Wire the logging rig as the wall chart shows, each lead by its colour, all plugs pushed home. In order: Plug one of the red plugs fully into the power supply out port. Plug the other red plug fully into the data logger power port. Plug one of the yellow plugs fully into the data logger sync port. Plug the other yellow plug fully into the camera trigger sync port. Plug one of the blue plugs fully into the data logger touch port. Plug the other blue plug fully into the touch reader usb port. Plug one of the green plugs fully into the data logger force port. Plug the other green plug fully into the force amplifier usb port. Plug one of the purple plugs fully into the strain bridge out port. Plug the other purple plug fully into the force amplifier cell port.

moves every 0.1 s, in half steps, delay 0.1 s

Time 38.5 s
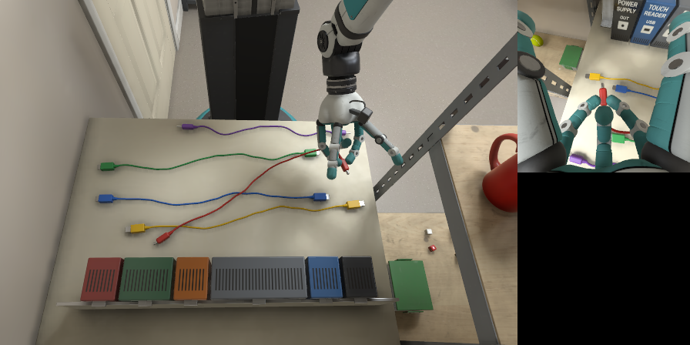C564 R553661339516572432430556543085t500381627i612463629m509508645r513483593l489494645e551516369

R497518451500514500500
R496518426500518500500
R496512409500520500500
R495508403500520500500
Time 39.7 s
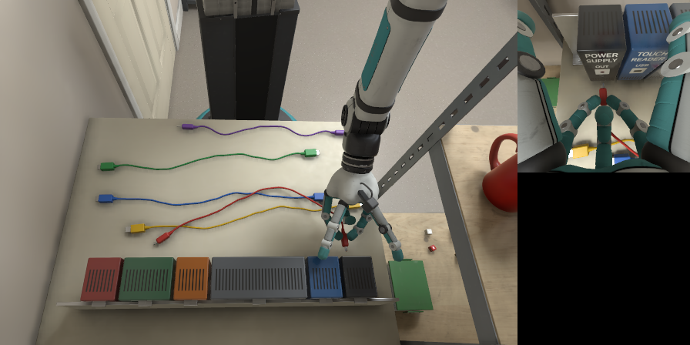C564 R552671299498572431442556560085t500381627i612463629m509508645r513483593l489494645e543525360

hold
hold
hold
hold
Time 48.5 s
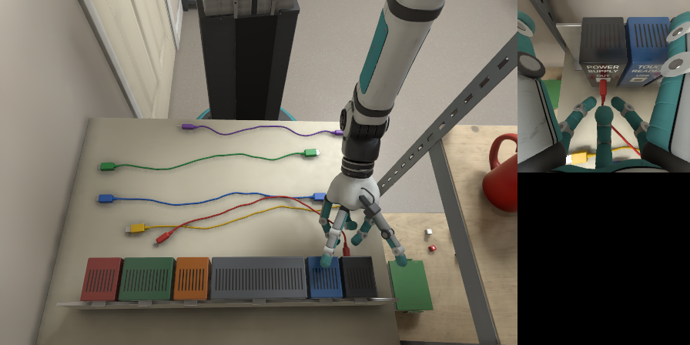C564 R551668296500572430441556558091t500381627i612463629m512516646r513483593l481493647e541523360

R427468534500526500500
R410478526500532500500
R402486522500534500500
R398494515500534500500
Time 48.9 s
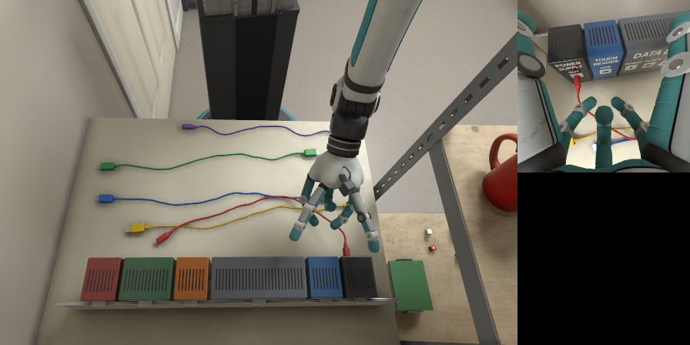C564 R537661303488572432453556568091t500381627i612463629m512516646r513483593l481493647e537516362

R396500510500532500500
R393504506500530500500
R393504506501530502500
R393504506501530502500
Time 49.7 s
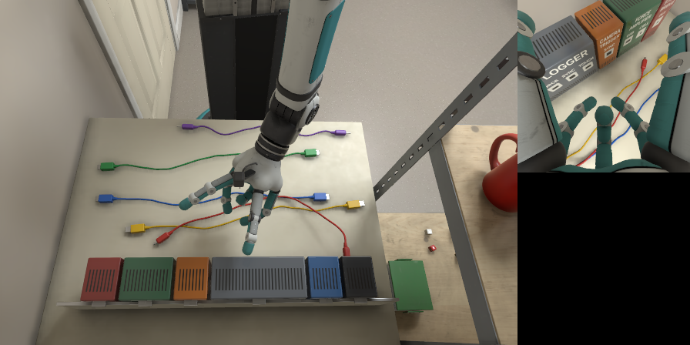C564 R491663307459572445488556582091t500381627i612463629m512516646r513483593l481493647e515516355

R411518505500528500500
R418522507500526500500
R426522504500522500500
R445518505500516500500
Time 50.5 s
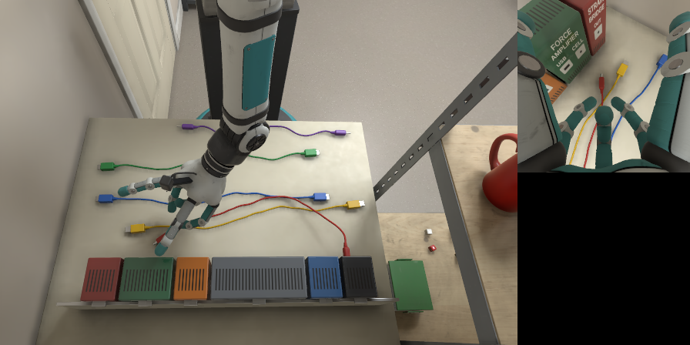C564 R462670308445572459512556582091t500381627i612463629m512516646r513483593l481493647e498524351

hold
hold
R498498501
Rt500506505i496502503
Rt500521516i485505511
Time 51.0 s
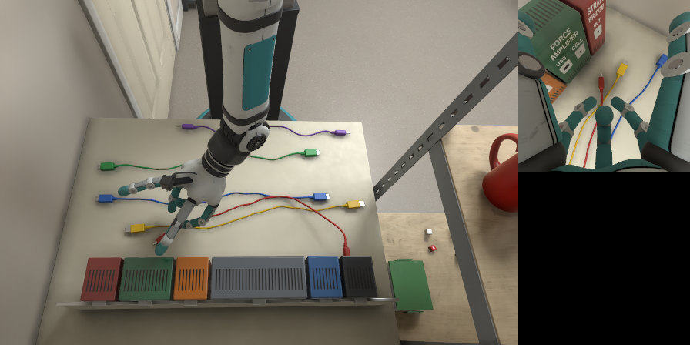C564 R463670308444572459512556582091t500381627i612463629m512516646r513483593l481493647e499524351

Rt500524516i485505511
Rt500529514i484505510
Rt500532511i484505509
Rt500531507i483505508
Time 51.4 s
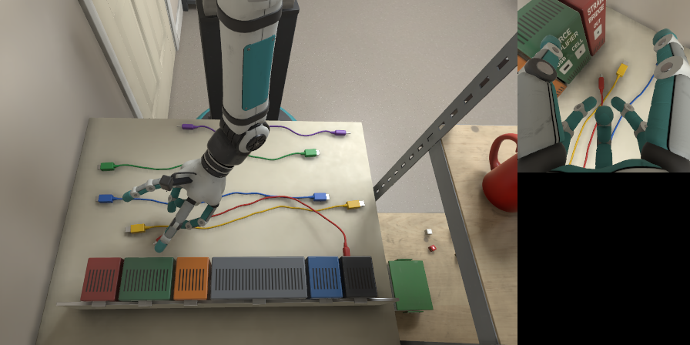C564 R462670308444572459512556582074t500407645i597469640m512516646r513483593l481493647e498524351

Rt500525503i483505507
Rt500517499i483506505
Rt500514497i483506504
Rt500512496i483506503
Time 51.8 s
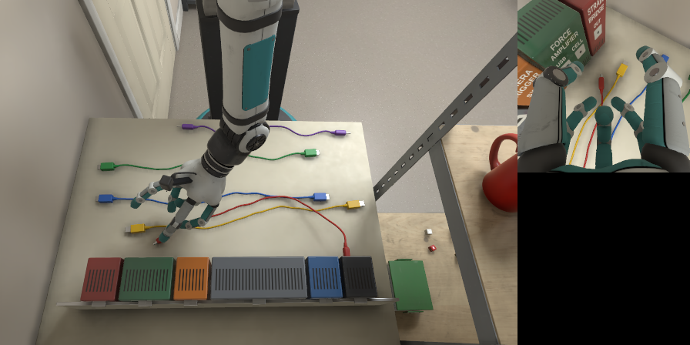C564 R462670308444572459512556582051t500441651i577475649m512516646r513483593l481493647e499524351

Rt500510497i486505502
Ri489503500
Ri492502499
R496504499i494502499
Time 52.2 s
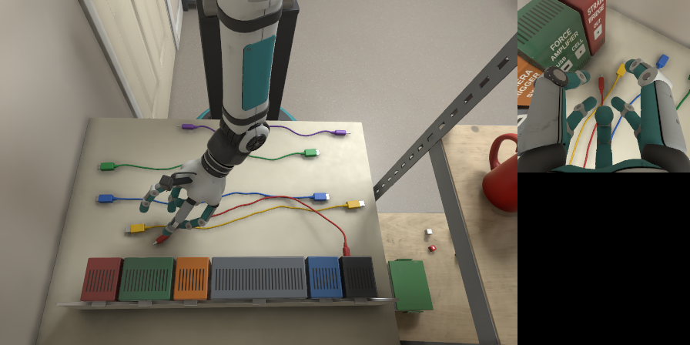C564 R462670308444572459512556582042t500454647i559481652m512516646r513483593l481493647e499524351

R489512491i494502499
R480522483500498500500i494502499
R471532475501496502500i495502498
R471538474498496501500i495502498
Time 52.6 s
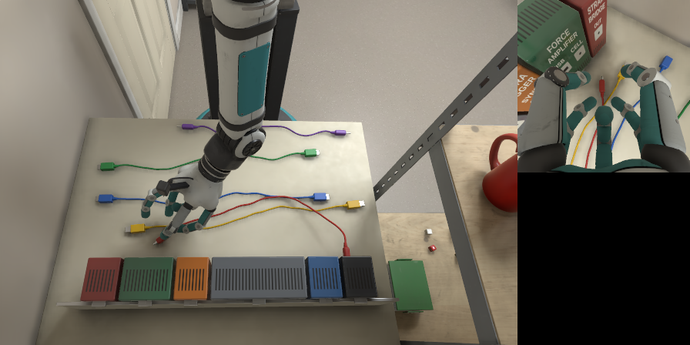C564 R460673306445572459512556582041t500455647i551483651m512516646r513483593l481493647e497527351

R477538480498496501500i496501498
R486530490i495501498
R495520497i496501498
R498510501
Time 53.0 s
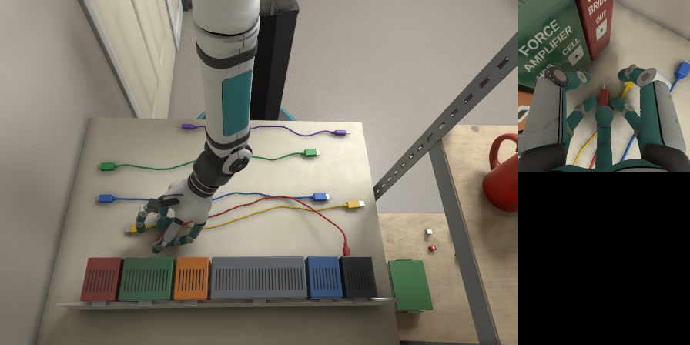C564 R455681301445572457509556582041t500455647i545485648m512516646r513483593l481493647e493536348

R499504503
hold
hold
Rm495494500l507503500
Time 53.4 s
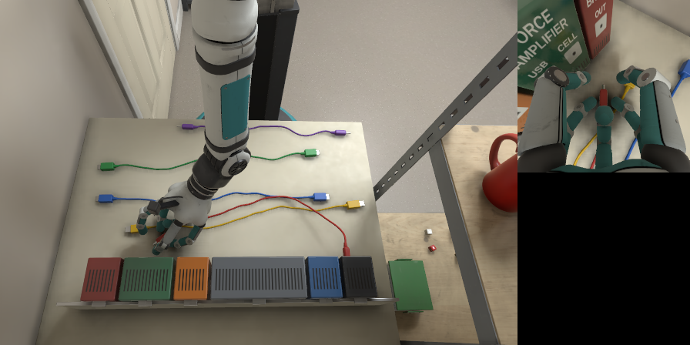C564 R455682301445572457509556582041t500455647i542486647m512516646r513483593l481493647e492537348

Rm493491497l511504496
Rm493490496l512504495
Rm492489494l513504493
Rm491489492l514505492
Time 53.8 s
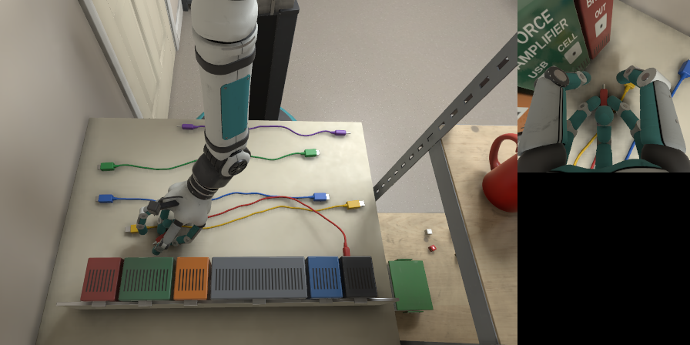C564 R455682301445572457509556582036t500455647i542486647m509510645r513483593l488495645e492537348

Rm490490491l513506491
Rl512507491
hold
hold
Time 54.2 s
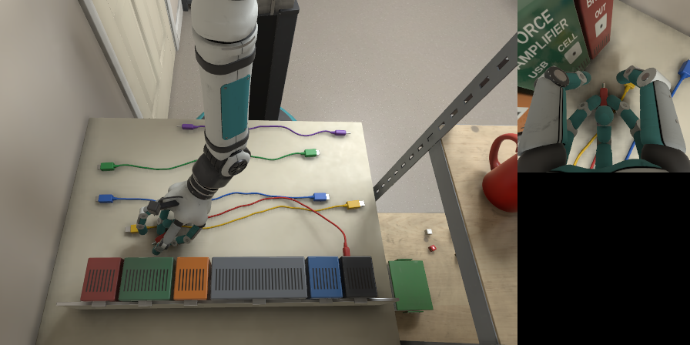C564 R455682301445572457509556582036t500455647i542486647m509508645r513483593l490494645e492537348

R501488502
R501472502
R503452503500496500500
R509438503500492500500
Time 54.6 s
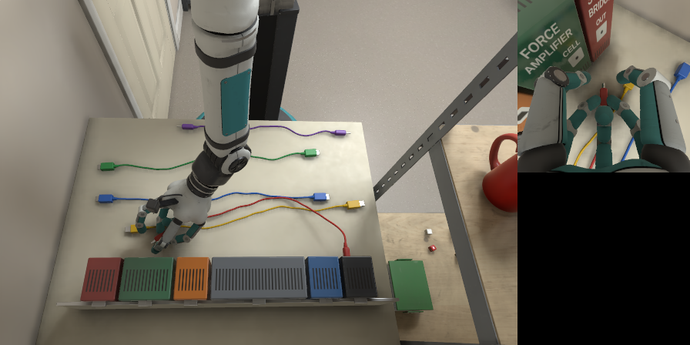C564 R455679301445572457509556582036t500455647i542486647m509508645r513483593l490494644e492535349

R523434507500482500500
R538436509500474500500
R556448510500468500500
R562460510500468500500
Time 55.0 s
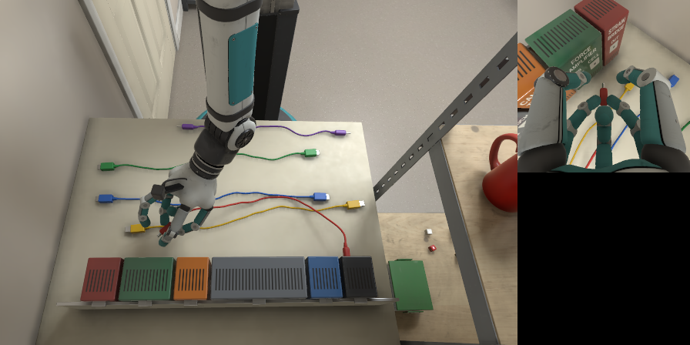C564 R462665302452571449496557582036t500455647i542486647m509508645r513483593l490494644e494521353

R542478508500480500500
R514492504
hold
hold
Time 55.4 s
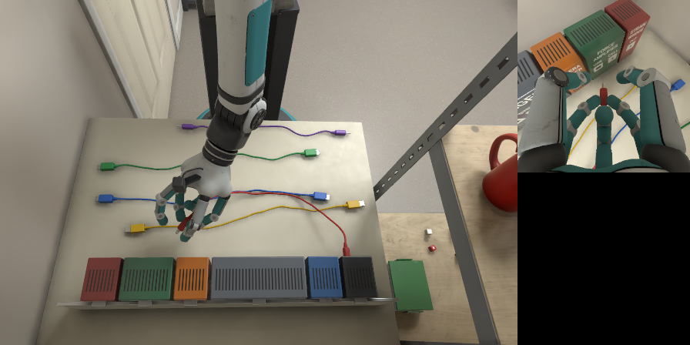C564 R470661303459571444486556581036t500455647i542486647m509508645r513483593l490494644e497516355

hold
Rt500489500i512496500
Rt500473500i517495501
Rt500473499i517495501
Rt500472496i517495499
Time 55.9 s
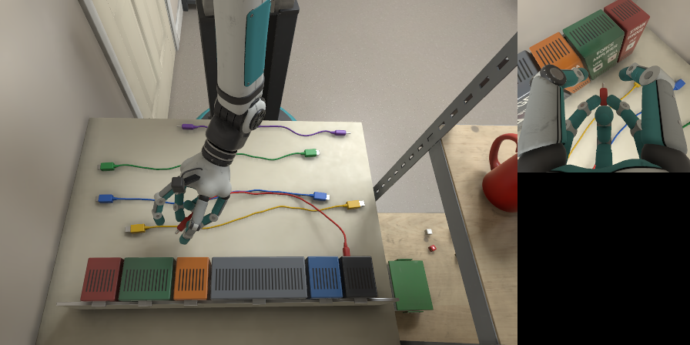C564 R469661303459572444486556581043t500444648i551483647m509508645r513483593l490494644e497516355

Rt500473492i517494498
Rt500476492i517494497
Rt500483494i517494496
Rt500489497i517495495
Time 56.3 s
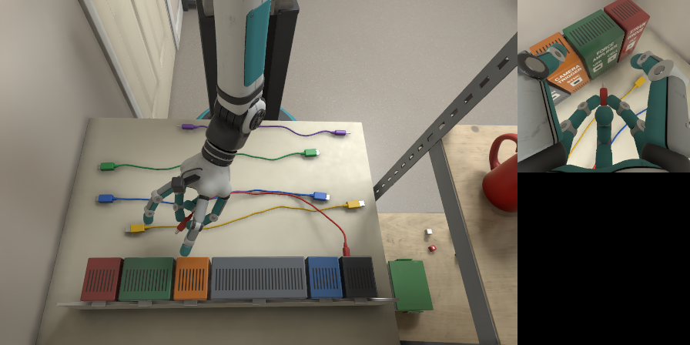C564 R469661303459572444486556581067t500408641i572477646m509508645r513483593l490494644e497516355

Rt500492497i517495494
Rt500492497i516495493
Rt500492496i513496494
hold
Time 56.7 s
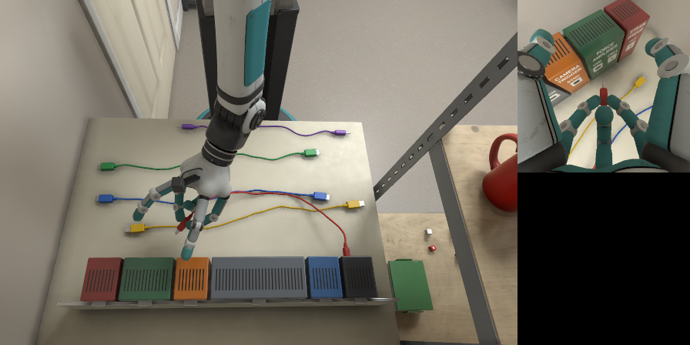C564 R469661303459572444486556581075t500396637i589471641m509508645r513483593l490494644e497516355

R508498504499496498500
R542498508500484500500
R579498513500474500500
R602500516500468500500
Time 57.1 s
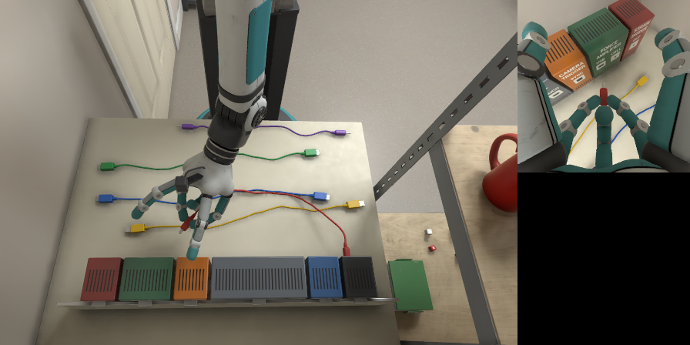C564 R473661304462572442482556581079t500390634i600468636m509508645r513483593l490494644e498515355

R606502517500466500500
R603502516499466498500
R601502514499466498500
R595508510500466500500
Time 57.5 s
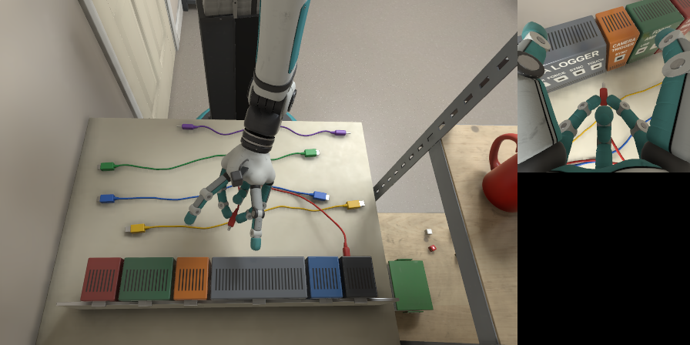C564 R496662306477572434463556574079t500390634i600468636m509508645r513483593l490494644e510515355

R586514500500466500500
R570524488501466497500
R551528476499468498500
R532528467499476498500
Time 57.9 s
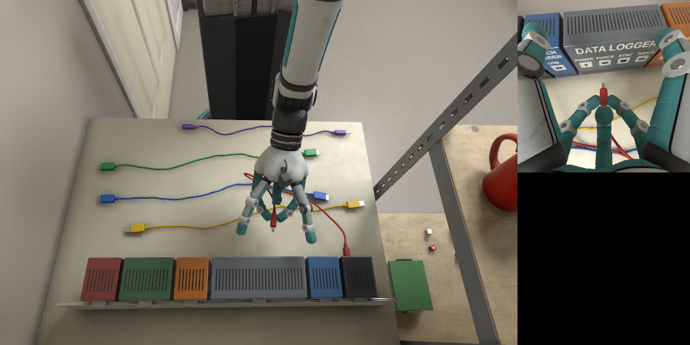C564 R515665306494572431446556563079t500390634i600468636m509508645r513483593l490494644e518518355

R516524464499484498500
R506516473
R501508483
R498502492
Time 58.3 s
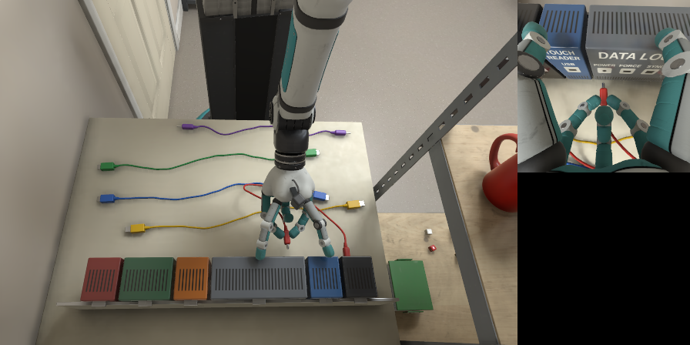C564 R521671299503572430439556555079t500390634i600468636m509508645r513483593l490494644e517524352

hold
R498498501
hold
R498498501
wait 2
R498498492500506500500
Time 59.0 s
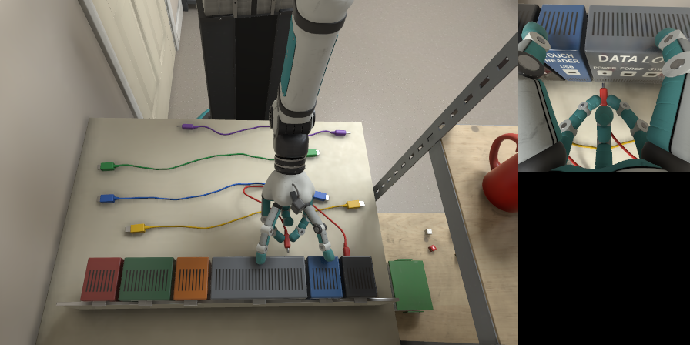C564 R521671298503572430439556555079t500390634i600468636m509508645r513483593l490494644e517525352

R499498484500510500500
R500498481
R500498485
R498498488
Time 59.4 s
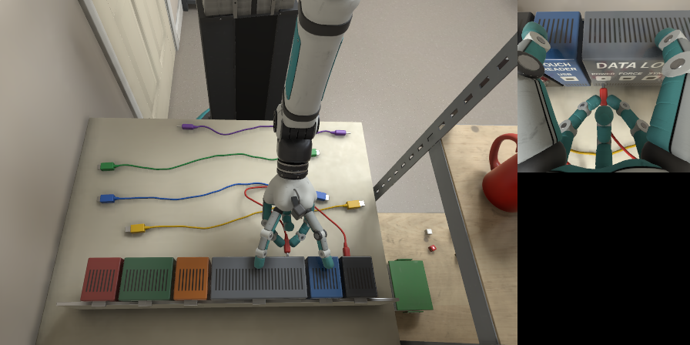C564 R521671295500572430441556558079t500390634i600468636m509508645r513483593l490494644e518525352

R499498490
R498498492
R498496492
R499496490
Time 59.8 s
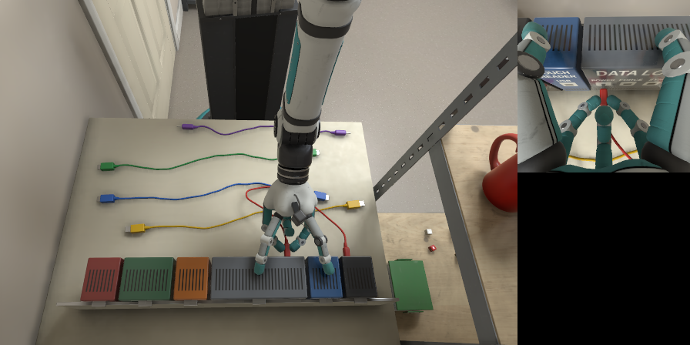C564 R521671293500572431441556558079t500390634i600468636m509508645r513483593l489495644e518525352

R500496487
R499496490
hold
hold
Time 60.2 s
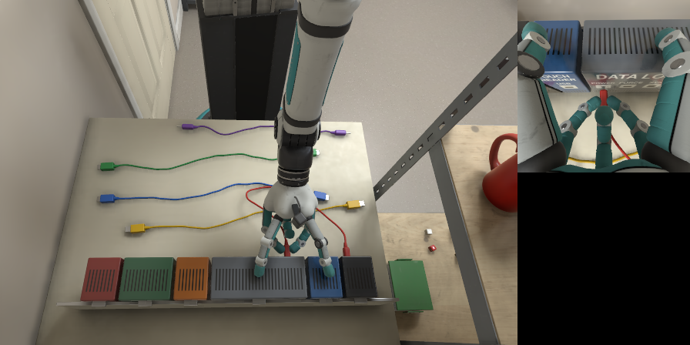C564 R521671292500572431441556558080t500390634i600468636m508509645r513483593l489496644e518525352

R500498500
R499498504
R499498504
hold
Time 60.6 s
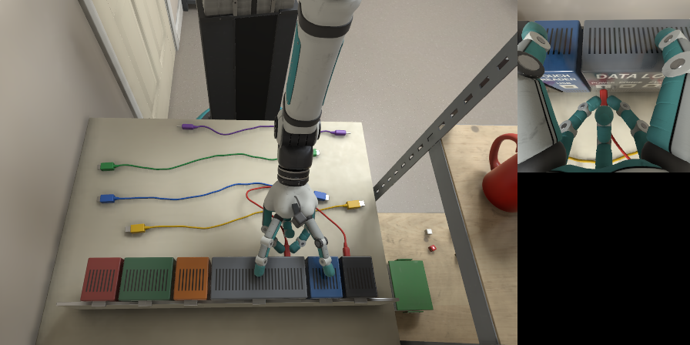C564 R521671292500572431441556558080t500390634i600468636m509509645r513483593l489496644e518525352

R499498503
hold
Rt500493496i506498497m502504499l496499499
Rm504506500l493498500
Rt500493496i506498497m504506500l493498500
